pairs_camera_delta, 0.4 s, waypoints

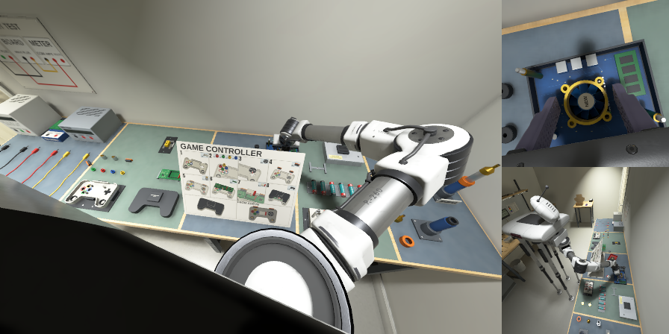R 155 -95 820, 4 16 99, 100 8 -5, 64. Base. Head 21 54. Camera 659, 0 -59 -80

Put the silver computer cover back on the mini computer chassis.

position x=+6 y=-13 z=-18 | base forward=+0 left=+0 turn_left=+0.0
